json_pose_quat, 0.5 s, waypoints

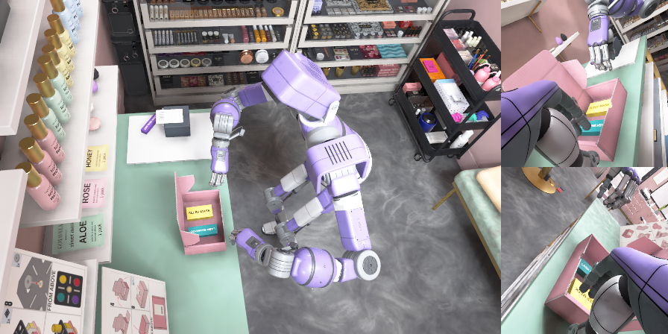R 410 -15 944, 23 -3 -97, 16 99 0, 46, tips 15 17 125, 21 77 126, 4 77 125, -12 78 122. L 389 285 980, 12 -23 -97, -46 85 -26, 30, tips 15 -25 124, 21 -69 125, 4 -70 125, -13 -70 122. Base. Camera 593 701 2180, -22 -49 -84, -96 28 8
{"right": {"position": [0.410, -0.015, 0.944], "rotation": [0.115, 0.081, 0.990, -0.008], "gripper": 0.046, "thumb": [0.015, 0.017, 0.125], "index": [0.021, 0.077, 0.126], "middle": [0.004, 0.077, 0.125], "ring": [-0.012, 0.078, 0.122]}, "left": {"position": [0.389, 0.285, 0.980], "rotation": [0.033, -0.242, 0.962, -0.126], "gripper": 0.030, "thumb": [0.015, -0.025, 0.124], "index": [0.021, -0.069, 0.125], "middle": [0.004, -0.070, 0.125], "ring": [-0.013, -0.070, 0.122]}, "base": [0.000, 0.000, 0.000]}

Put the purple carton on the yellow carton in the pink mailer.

{"right": {"position": [0.475, -0.121, 0.948], "rotation": [0.104, 0.378, 0.919, -0.043], "index": [0.021, 0.078, 0.126]}, "left": {"position": [0.389, 0.286, 0.979], "rotation": [0.032, -0.242, 0.962, -0.125], "thumb": [0.015, -0.024, 0.124], "middle": [0.004, -0.070, 0.126], "ring": [-0.013, -0.071, 0.121]}}
